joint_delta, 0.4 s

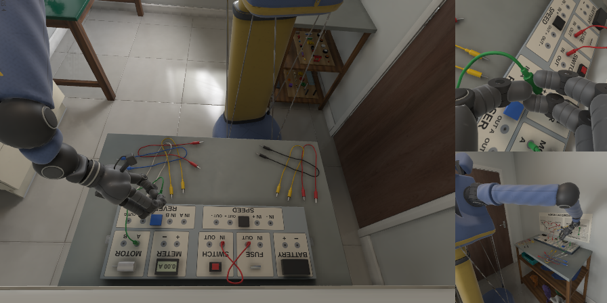R joints 70 75 -90 82 -53 34 82, 719 -580 157, 17 63 -76, 91 21 37, 0, tips 0 -10 159, 15 12 160, -15 2 157. Torso joints 857. Base. Camera 961 -482 793, -49 17 -86, 21 97 8

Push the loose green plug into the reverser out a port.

R457490544438513542744501t500508495i500490494m500497498 B500500500
